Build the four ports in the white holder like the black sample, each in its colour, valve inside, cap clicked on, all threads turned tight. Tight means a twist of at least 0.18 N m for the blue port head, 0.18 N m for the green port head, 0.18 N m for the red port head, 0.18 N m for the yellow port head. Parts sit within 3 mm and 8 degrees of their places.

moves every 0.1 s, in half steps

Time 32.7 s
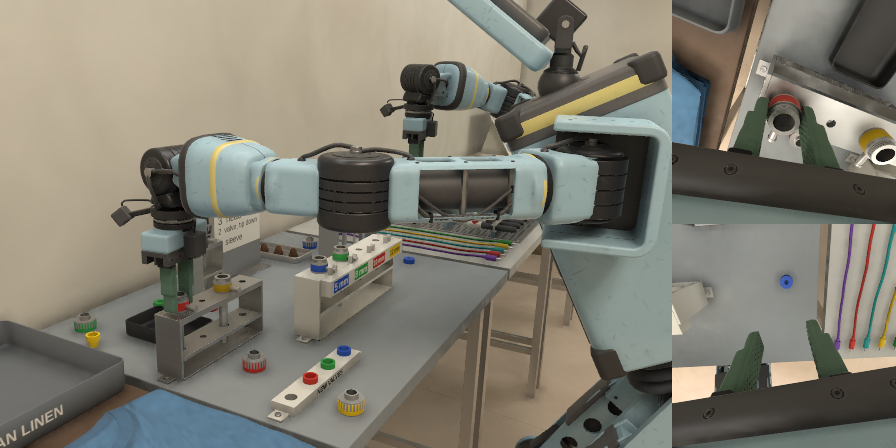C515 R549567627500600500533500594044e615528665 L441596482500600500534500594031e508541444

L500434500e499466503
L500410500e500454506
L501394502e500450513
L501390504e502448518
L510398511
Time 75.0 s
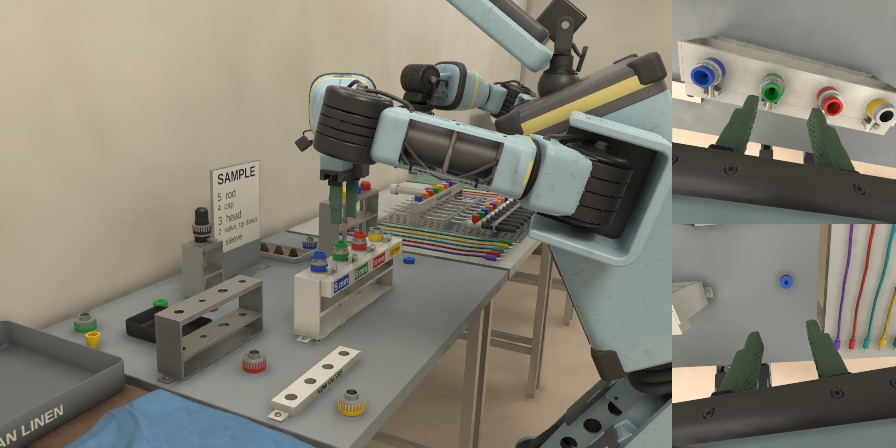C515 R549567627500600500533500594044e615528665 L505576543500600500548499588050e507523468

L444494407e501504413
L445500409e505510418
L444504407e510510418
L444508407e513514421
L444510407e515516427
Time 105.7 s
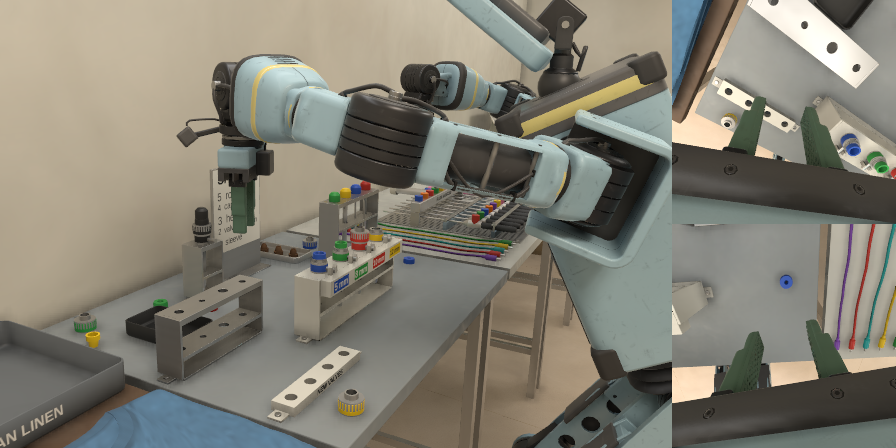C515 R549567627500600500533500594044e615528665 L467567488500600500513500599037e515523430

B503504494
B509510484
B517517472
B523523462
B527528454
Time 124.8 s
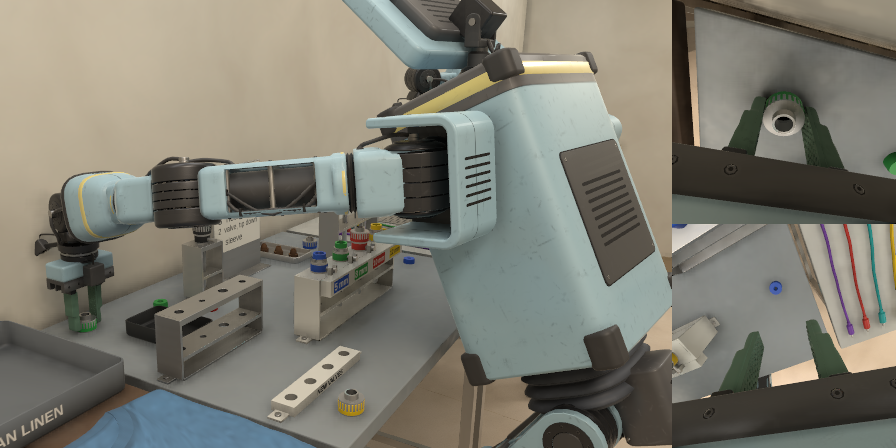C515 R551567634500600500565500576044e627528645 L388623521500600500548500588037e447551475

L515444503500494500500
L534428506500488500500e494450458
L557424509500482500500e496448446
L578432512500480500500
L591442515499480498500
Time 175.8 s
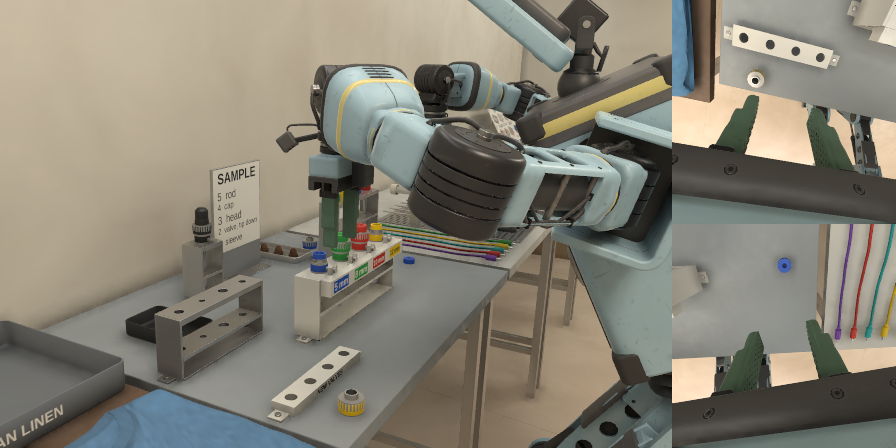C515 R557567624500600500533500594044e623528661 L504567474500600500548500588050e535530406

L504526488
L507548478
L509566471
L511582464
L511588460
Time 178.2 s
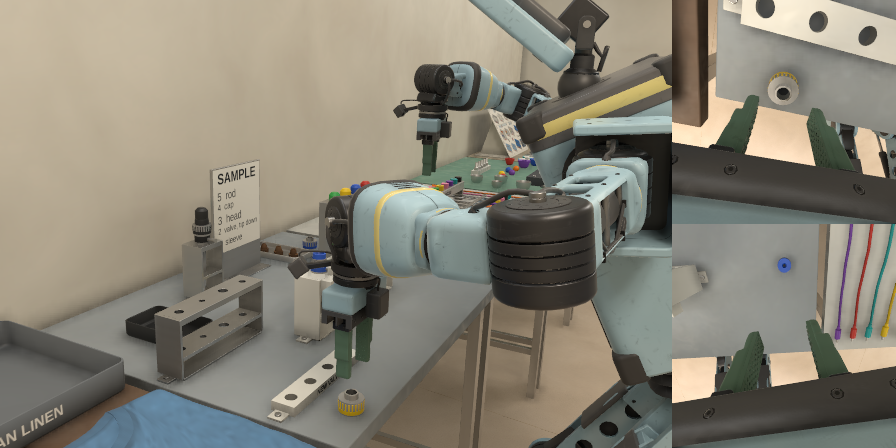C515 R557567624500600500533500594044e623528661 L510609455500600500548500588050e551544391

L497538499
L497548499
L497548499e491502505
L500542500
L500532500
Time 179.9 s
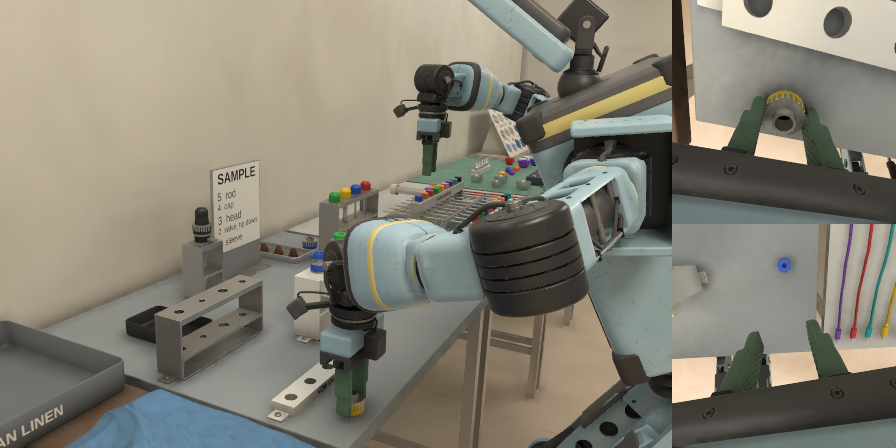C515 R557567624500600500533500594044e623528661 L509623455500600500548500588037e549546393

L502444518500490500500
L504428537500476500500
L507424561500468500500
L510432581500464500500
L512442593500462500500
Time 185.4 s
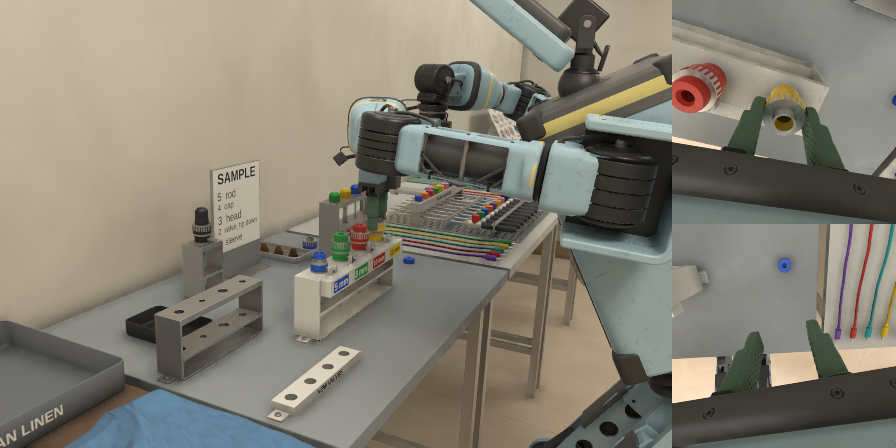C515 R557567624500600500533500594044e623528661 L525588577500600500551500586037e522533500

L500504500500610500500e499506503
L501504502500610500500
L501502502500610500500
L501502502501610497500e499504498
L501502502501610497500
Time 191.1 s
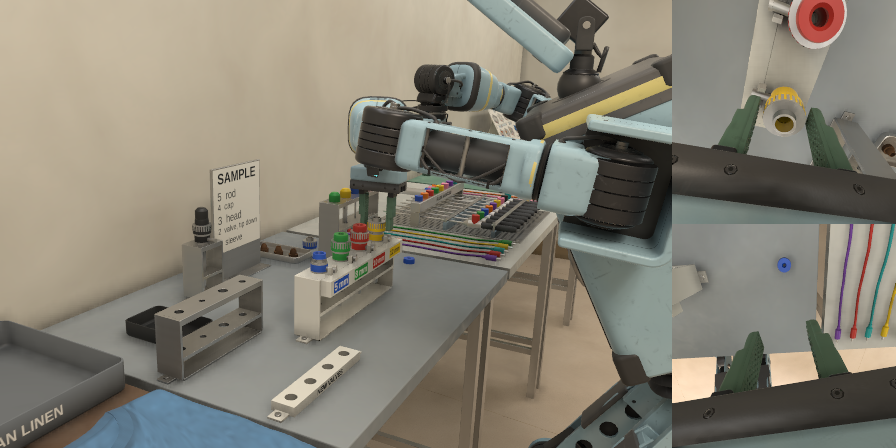C515 R557567624500600500533500594044e623528661 L525589577500600499410500543047e523532500

L500498500
L500500500500500500483
L500500500
hold
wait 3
L500500500500500500490
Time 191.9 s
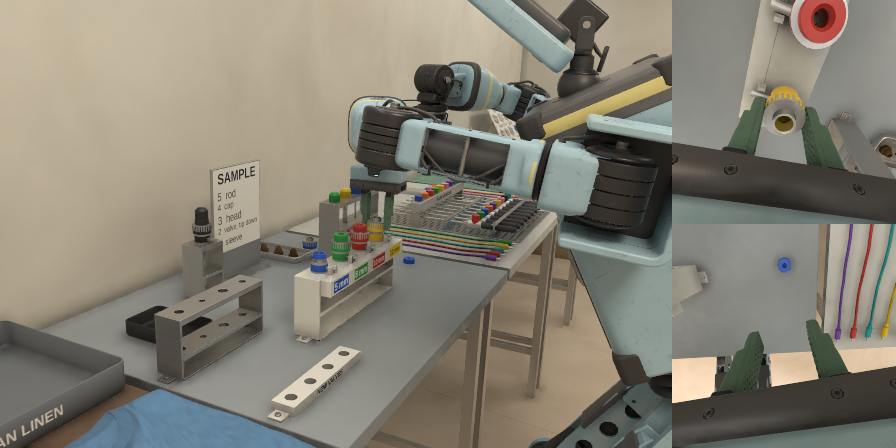C515 R557567624500600500533500594044e623528661 L525589577500600500409500542037e523531500

L500500500500508500500
L500500500500546500500
L500500500500586500500e499502498
L500500500499606498500
L500500500499610498500
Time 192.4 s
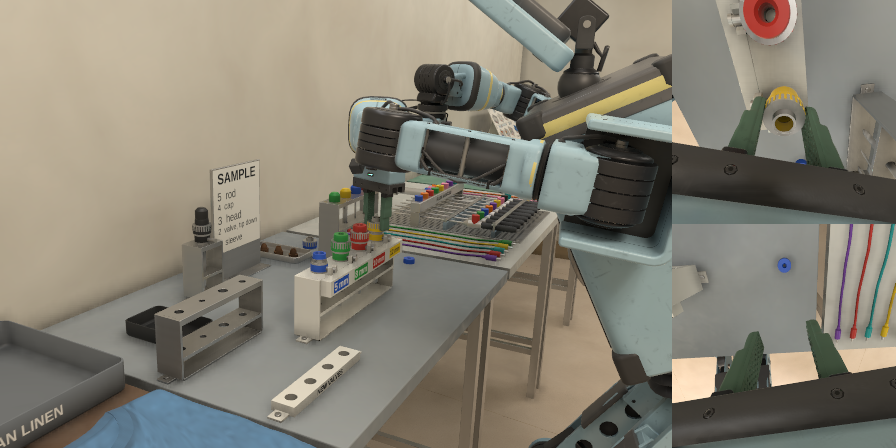C515 R557567624500600500533500594044e623528661 L525589577500600500443500582037e523532500

L500500500499612498500e499504498
L500500500499612498500
L500500500500610500500
L500500500500610500500e499504498
L500500500499610498500
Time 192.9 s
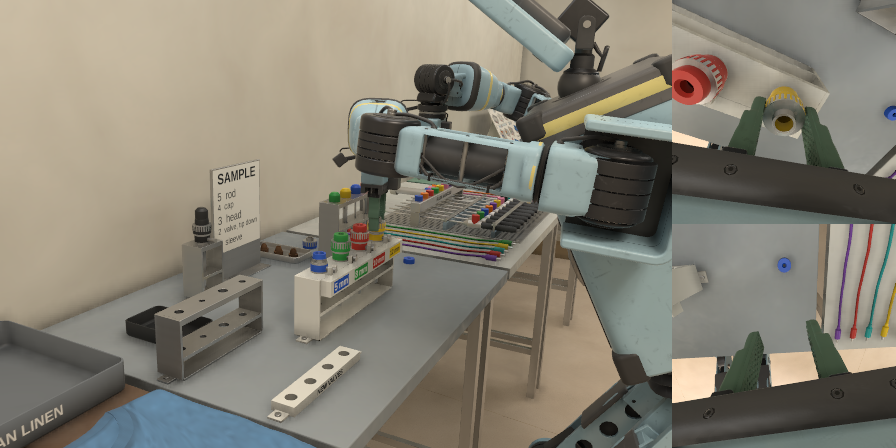C515 R557567624500600500533500594044e623528661 L525589577500600500541500591037e522534500

L500500500499612498500
L502500499500612500500e499504503
L502500499500610500500
L500500500499610498500
L500500500499610498500e501502502
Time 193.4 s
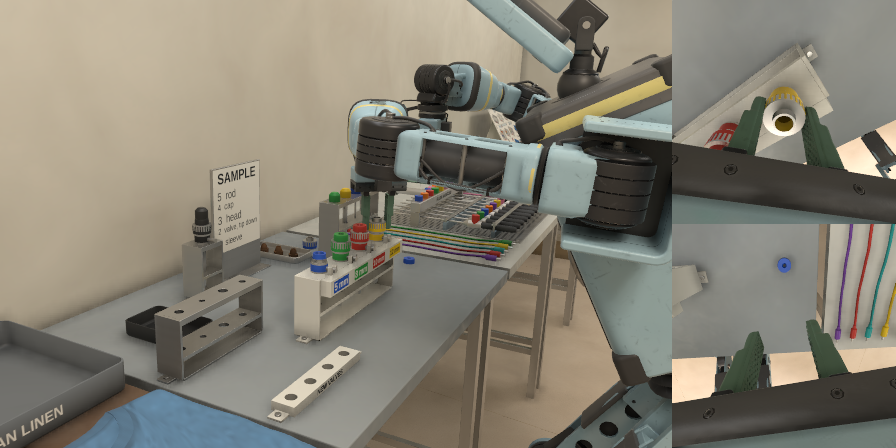C515 R557567624500600500533500594044e623528661 L525589577500600500599500512037e522536500

L500500500500610500500
L502500499500610500500
L500500500500610500500e499500498
L500500500499610498500
L500500500499612498500
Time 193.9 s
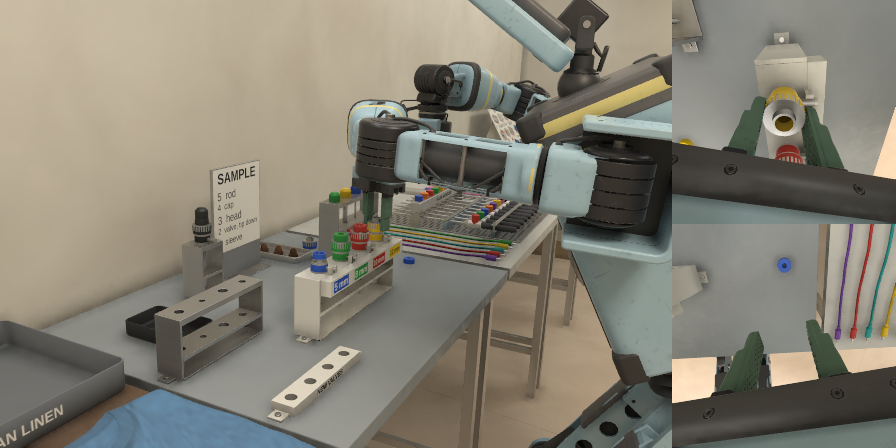C515 R557567624500600500533500594044e623528661 L525589577500600500562500422037e522536500

L500500500500612500500e500502500
L502500499500612500500
L502500499500610500500
L500500500500610500500e499500498
L500500500499610498500
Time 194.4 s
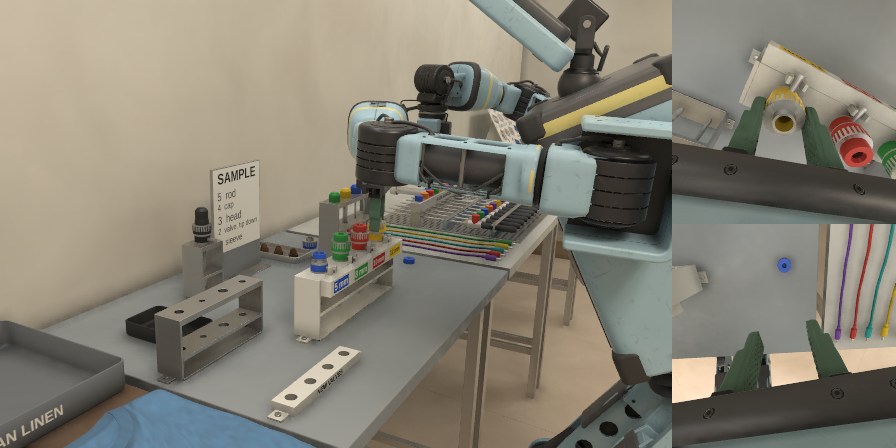C515 R557567624500600500533500594044e623528661 L525589577500600500465500406037e522537500

L500500500499612498500
L500500500500610500500e500502500
L502500499500610500500
L500500500500602500510
L500500500499566498500
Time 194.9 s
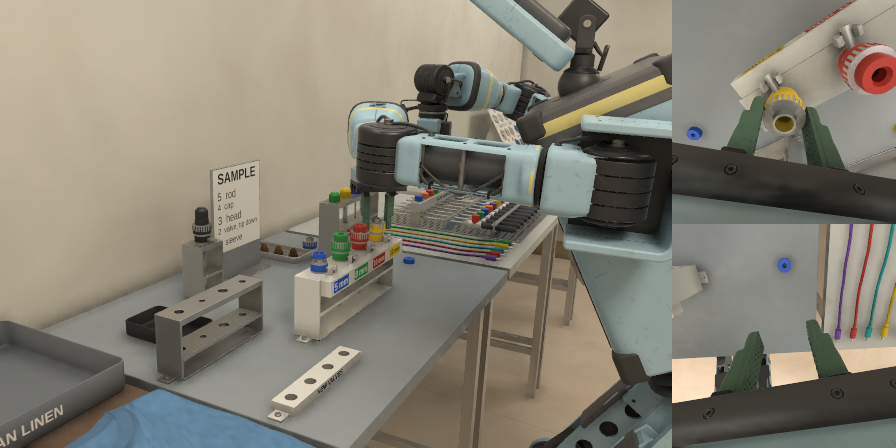C515 R557567624500600500533500594044e623528661 L525589577500600500402500480045e522538500

hold
L500500500500504500500
hold
hold
L500500500500454500500e500492500
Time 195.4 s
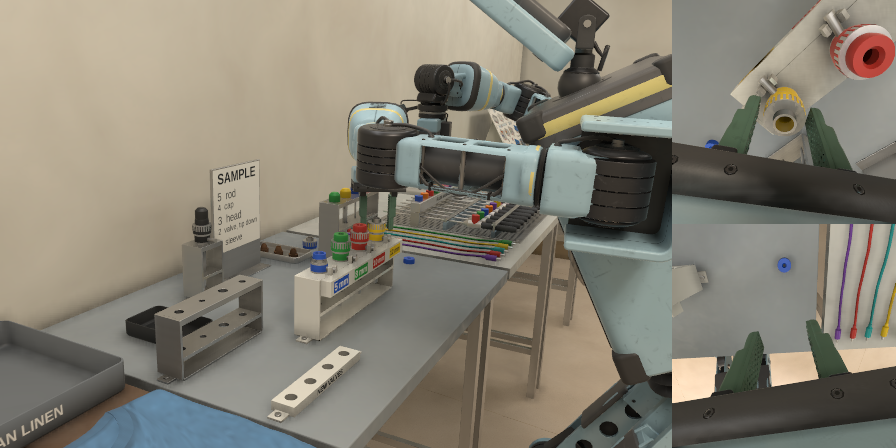C515 R557567624500600500533500594044e623528661 L525589577500600500400500491047e522538500

L500500500500408500500
L500500500500390500500
L500500500500390500500e500496500
L500500500501390502500
L500500500501388502500
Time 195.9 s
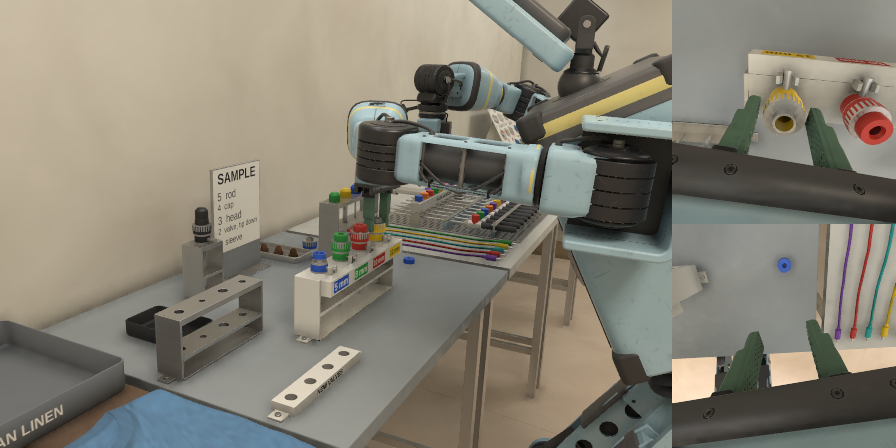C515 R557567624500600500533500594044e623528661 L525589577500600500449500414047e522537500

L500500500500390500500e500498500
L500500500500388500500
L500500500500390500500
L500500500500390500500e501494502
L500500500500390500500
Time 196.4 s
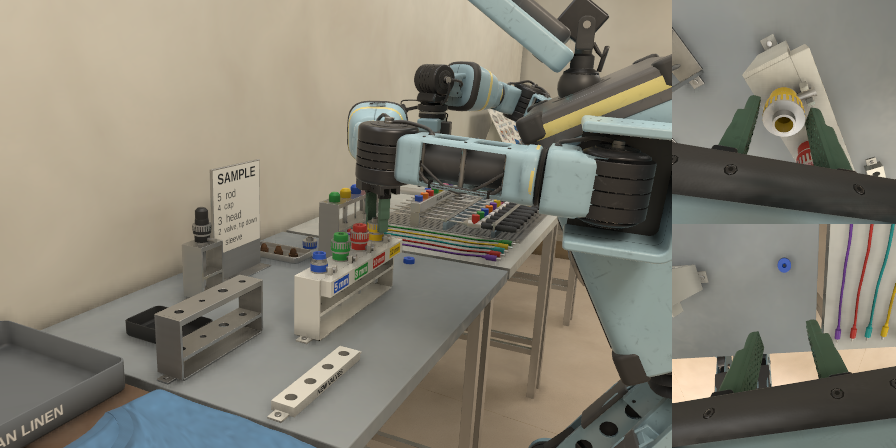C515 R557567624500600500533500594044e623528661 L525589577501600500548500412047e522537500

L500498500501390502500
L500500500501390502500e500496500
L500500500500388500500
L500500500500390500500
L500500500500390500500e501494502
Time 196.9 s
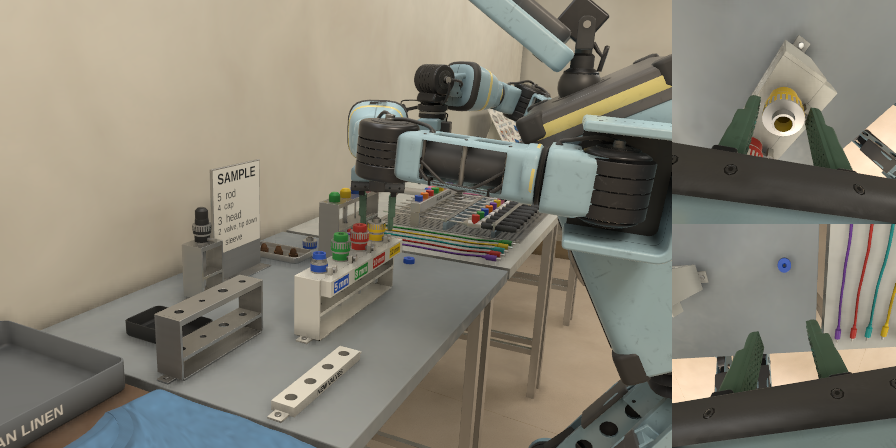C515 R557567624500600500533500594044e623528661 L525589577500600500600500496047e522536500

L500500500500390500500
L500500500500388500500
L500500500500390500500e501496502
L500500500500390500500
L500500500501390502500e501492502
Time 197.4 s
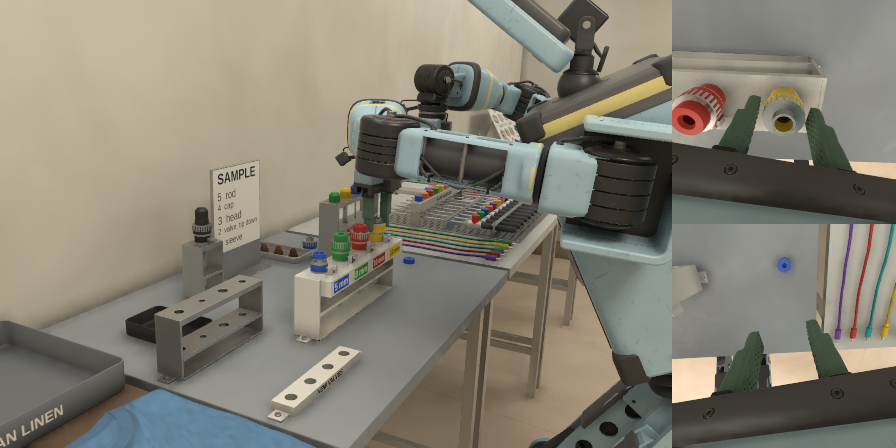C515 R557567624500600500533500594044e623528661 L525589577500600500555500583047e522535500

L500500500501390502500
L500500500500390500500e501490497
L500500500500390500500
L500500500501390502500
L502502499501390502500
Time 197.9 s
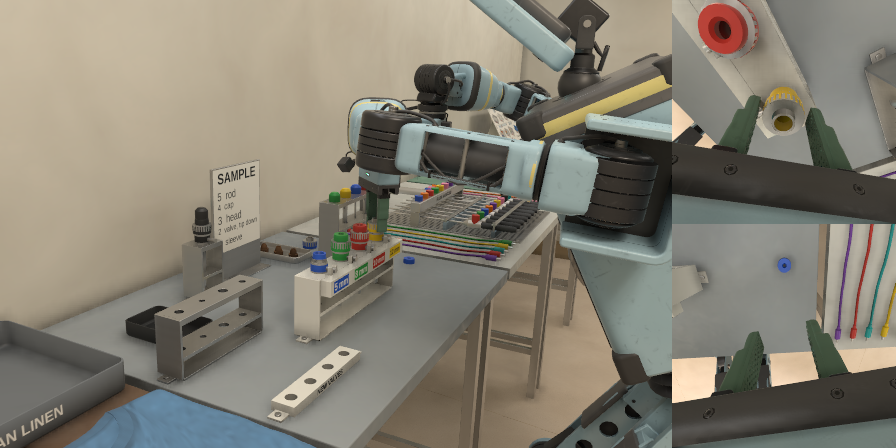C515 R557567624500600500533500594044e623528661 L525589577500600500458500591047e523533500

L500500500500388500500e501490497
L500498500500396500500
L500498500500434500500
L500500500
hold
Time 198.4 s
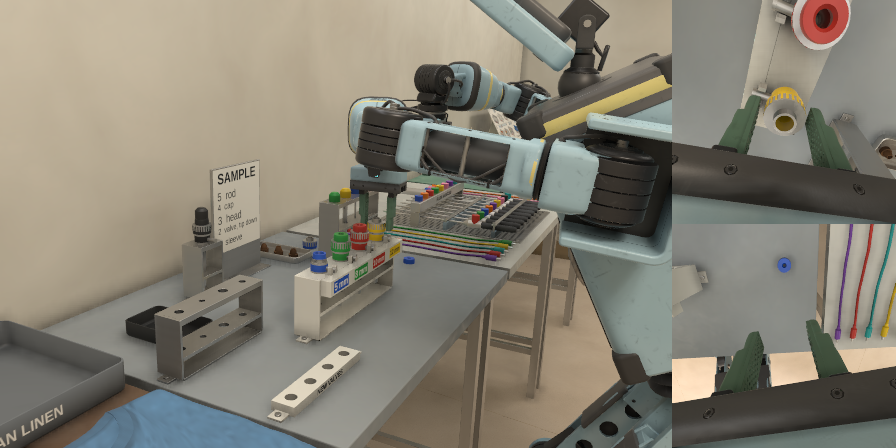C515 R557567624500600500533500594044e623528661 L525589577500600500409501541047e523532500

L500500500500500500483
hold
hold
hold
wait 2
L500500500500502500490
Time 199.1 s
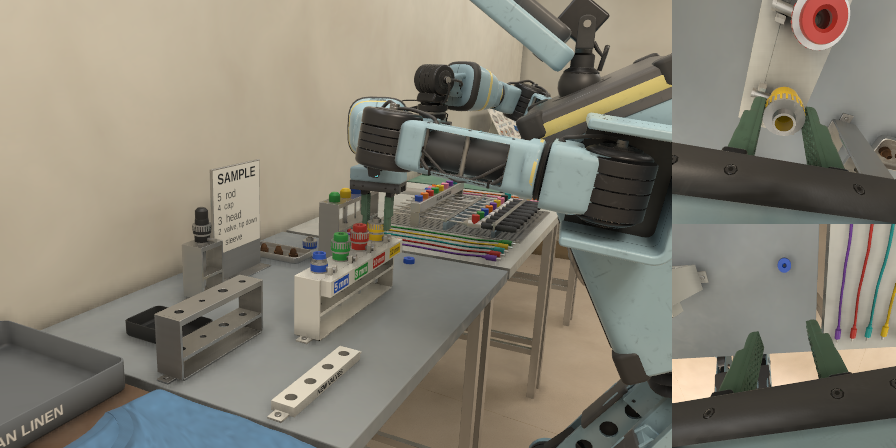C515 R557567624500600500533500594044e623528661 L525589577500600500409501541037e523532500

L500500500500508500500
L500500500500542500500
L500500500500580500500
L500500500500600500500e499502496
L500500500500604500500
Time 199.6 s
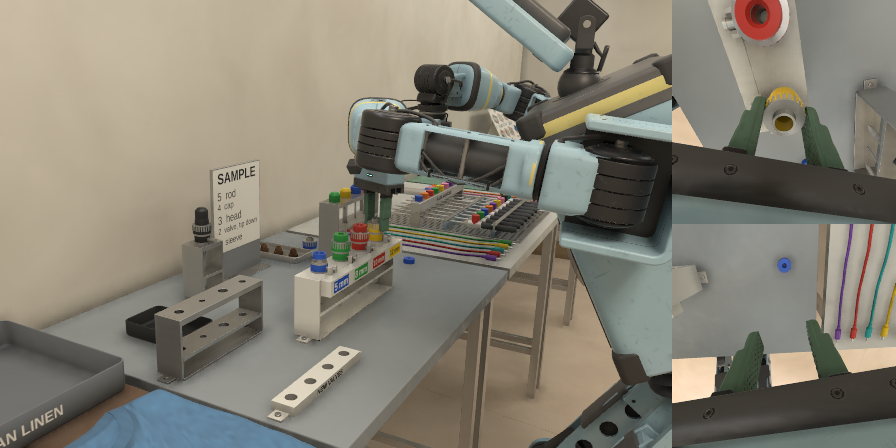C515 R557567624500600500533500594044e623528661 L525589577500600500448500585037e523533500

L500500500499604498500
L500502500499604498500e500504500
L500500500499604498500
L500502500499602498500
L500502500499604498500
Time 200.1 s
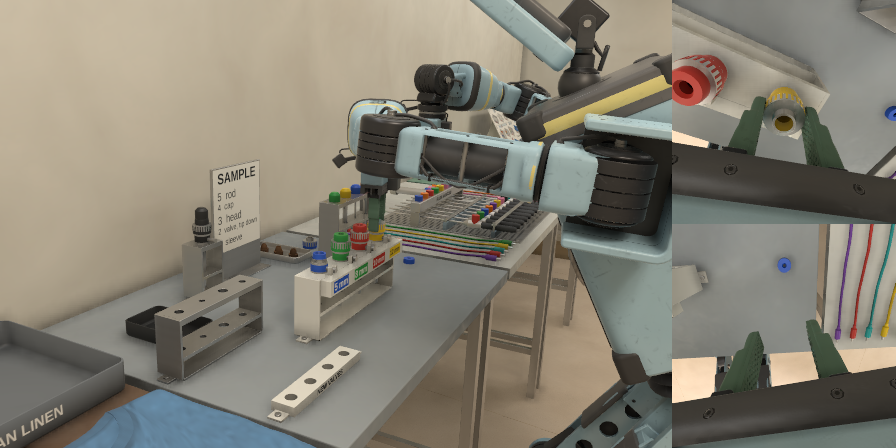C515 R557567624500600500533500594044e623528661 L525589577500600500540500591037e522534500

L502502499500604500500e499500496
L502502499500602500500
L500502500499604498500
L500502500499604498500
L500502500499602498500e501502502
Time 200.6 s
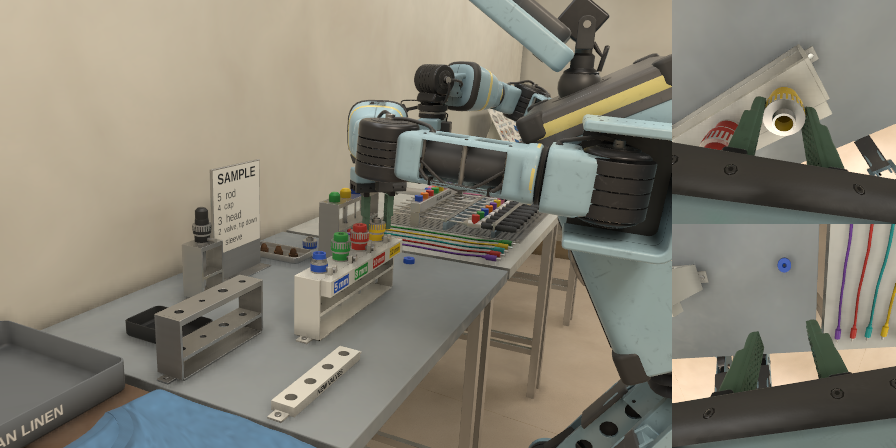C515 R557567624500600500533500594044e623528661 L525589577500600500598500519037e522536500

L502502499497604499500
L502502499498604501500
L502502499500604500500
L500502500499604498500e500500500
L500502500499602498500
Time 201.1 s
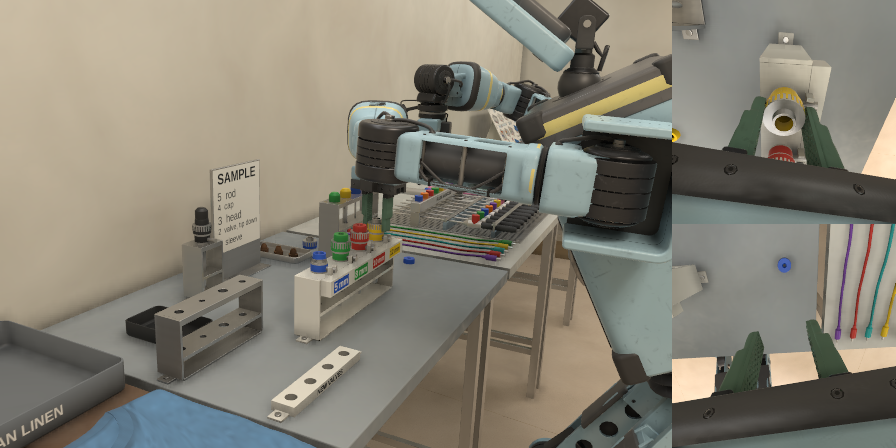C515 R557567624500600500533500594044e623528661 L525589577500600500572500431037e522536500

L500502500499600498500
L502502499500584500500
L502502499500562500500
L500502500498544501500e501498504
L500502500497532499500
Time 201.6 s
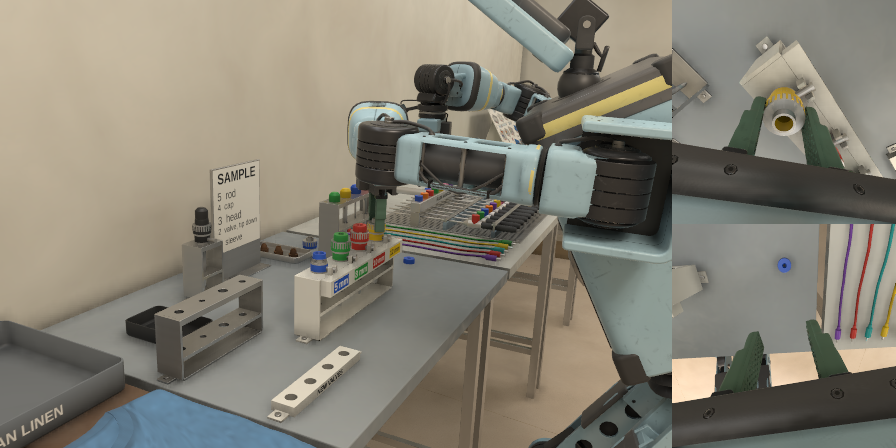C515 R557567624500600500533500594044e623528661 L525589577500600500518500402037e522537500

L500502500500524500500
L500502500500522500500
L500502500500524500500
L500500500500524500500
L500500500500524500500
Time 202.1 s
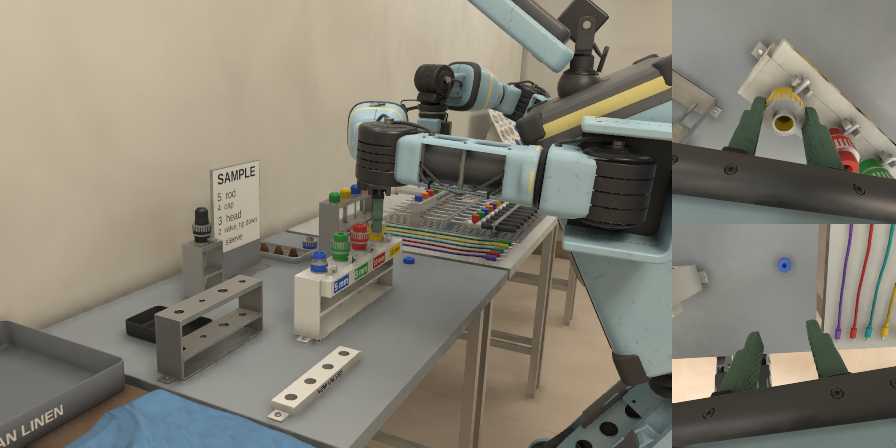C515 R557567624500600500533500594044e623528661 L525589577500600500496500400037e522537500

L500500500500524500500
L500500500500524500500
L500500500500522500500e501494502
L500500500500524500500
L500500500500524500500
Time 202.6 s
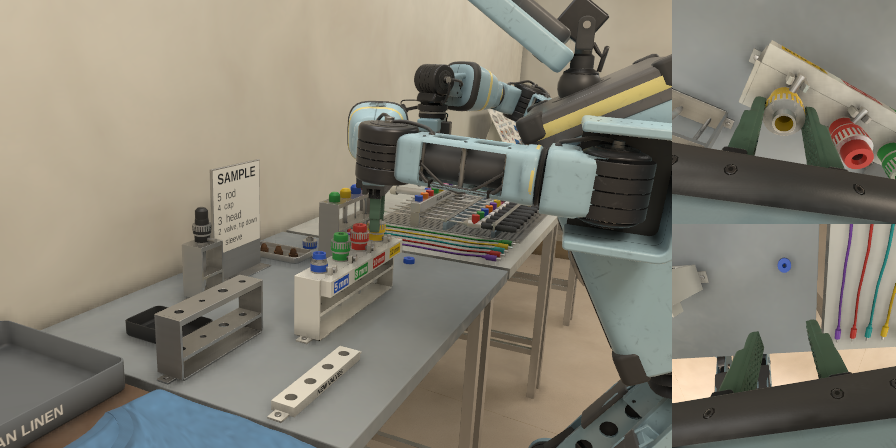C515 R557567624500600500533500594044e623528661 L525590577500600500474500403037e522537500

L500500500500524500500
L500500500500524500500
L500500500500498500500
hold
hold
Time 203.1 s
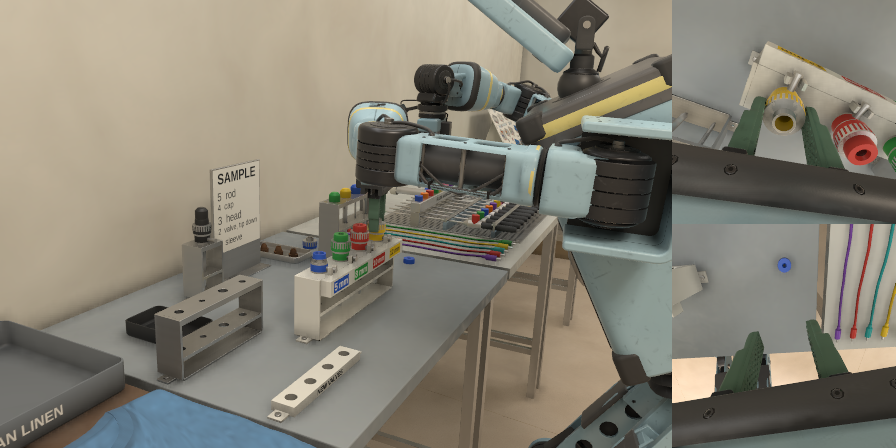C515 R557567624500600500533500594044e623528661 L525589577500600500469500405037e522537500

hold
hold
L500500500500514500500
L500500500500526500500
L500500500500520500500
hold
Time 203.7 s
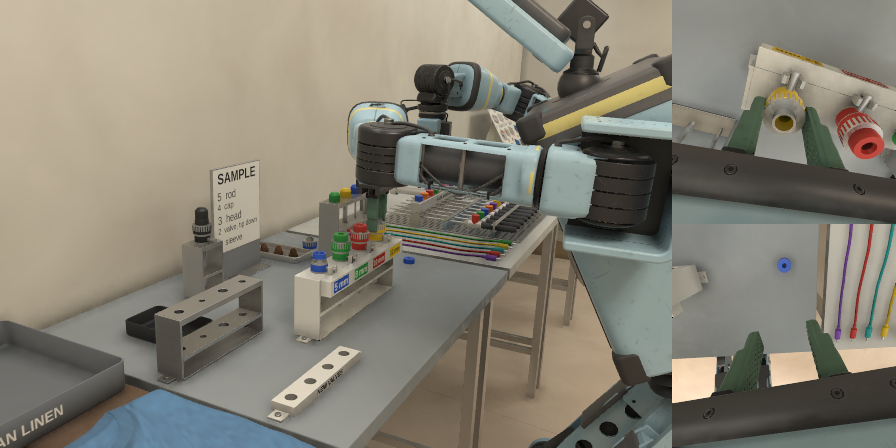C515 R557567624500600500533500594044e623528661 L525589577500600500459500409037e522538500

hold
hold
hold
L502500499
hold
hold
L502500499500502500511
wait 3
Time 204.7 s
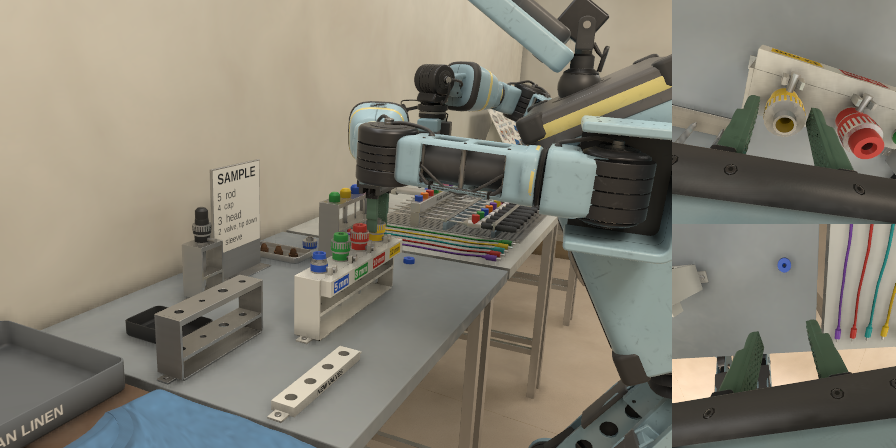C515 R557567624500600500533500594044e623528661 L525589577500600500458500409048e522538500

hold
hold
L500486500
L499468498500498500496
L494448489500480500500
L488438477500458500500e493464479
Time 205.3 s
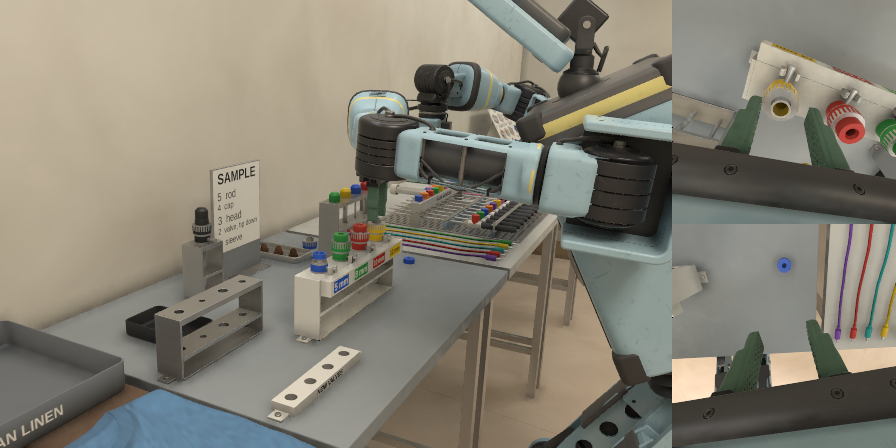C515 R557567624500600500533500594044e623528661 L524581575500600500467500406044e522535499

L471448449500432500500e481464447
L456466422500412500500e471478425
L446480407500402500500e470486409
L444488403500400500500e474492403
L445486405500400500500e481490405
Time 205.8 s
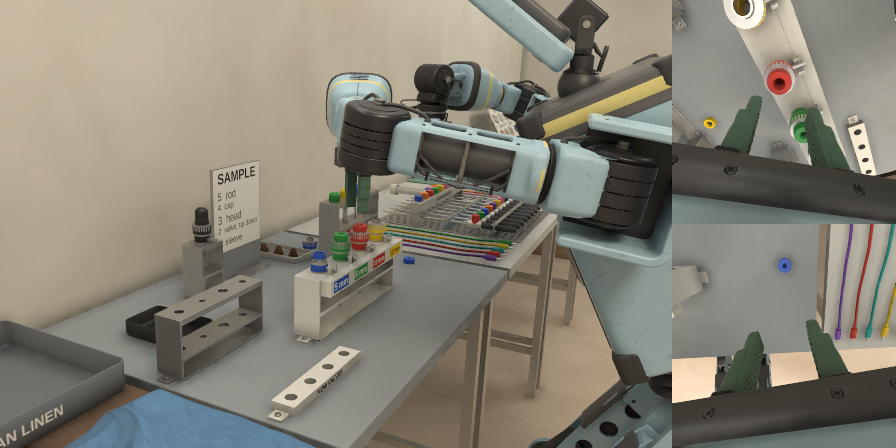C515 R557567624500600500533500594044e623528661 L511574553499600501548501413044e515529479

L447490404500400500500e487492409
L447490404500402500500e493492413
L445488405500400500500e498494416
L445490405499400498500e503494418
L444490403499400498500
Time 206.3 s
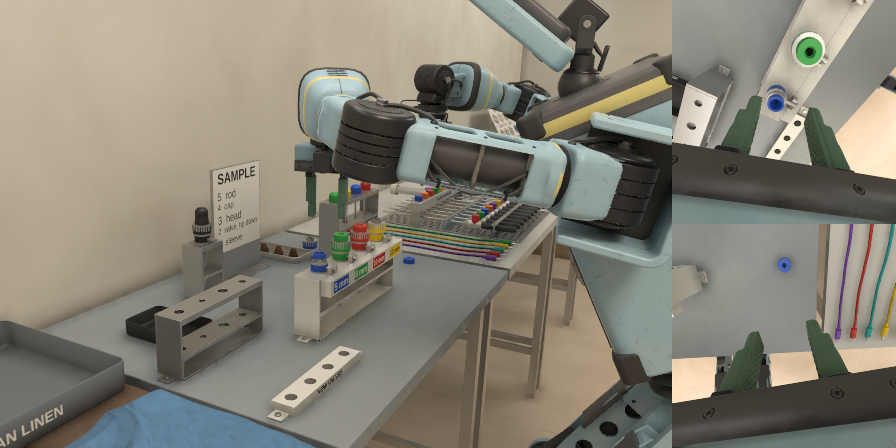C515 R557567624500600500533500594044e623528661 L497571527500600500599500487044e514527455

L445488405500400500500
L447490404498402501500
L445488405498400501500e515494433
L446490407500402500500e520494438
L448490408500404500500e519496445
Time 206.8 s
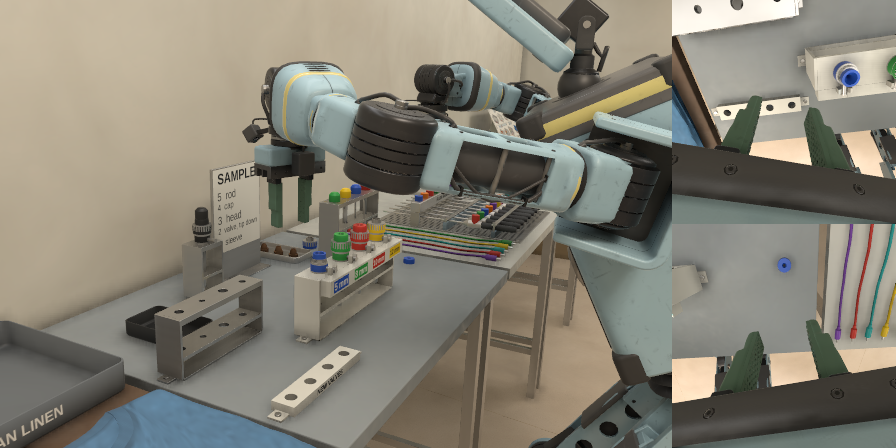C515 R557567624500600500533500594044e623528661 L482568502500600501570500571044e518526436

L453490415498412501500e516498456
L463492437498434501500e513498470
L477496459500458500500e507500483
L489498481500480500500e505498490
hold
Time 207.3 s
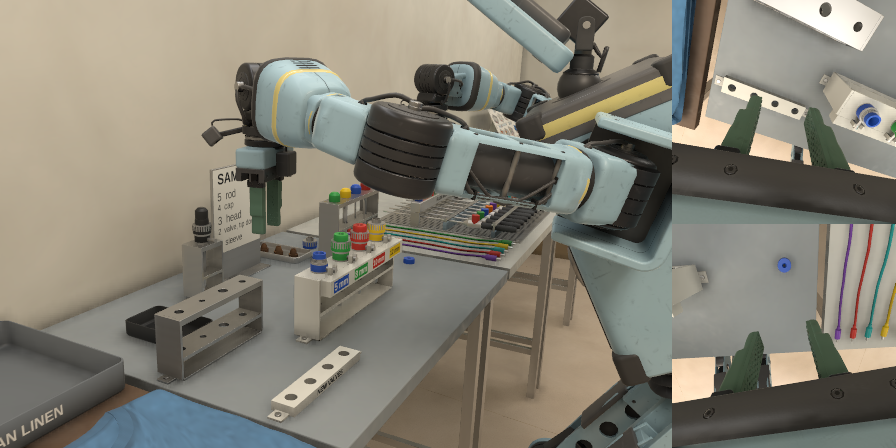C515 R557567624500600500533500594044e623528661 L475567489500600500533500594044e521526429

hold
L501502502500500500500
hold
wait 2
B505505500
B515512500
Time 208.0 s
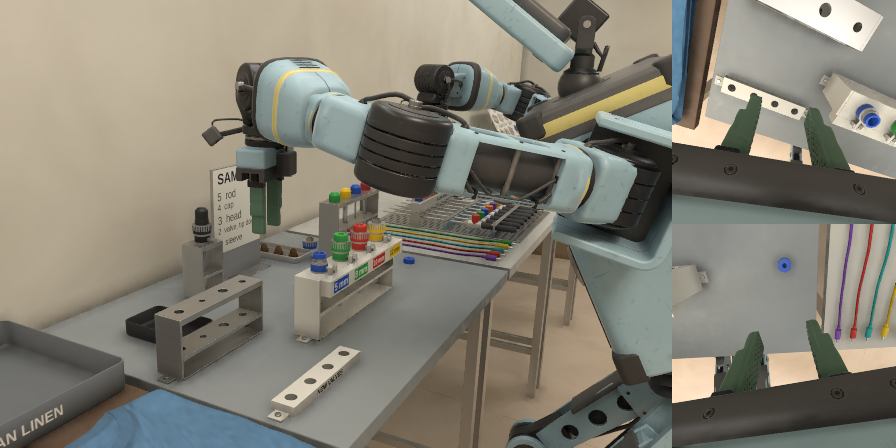C515 R557567623500600500533500594044e622528661 L475566489500600500533500595044e520526428

L495502498500500500500 B525520500
B531526500
B535530500
B534530500
B530526500
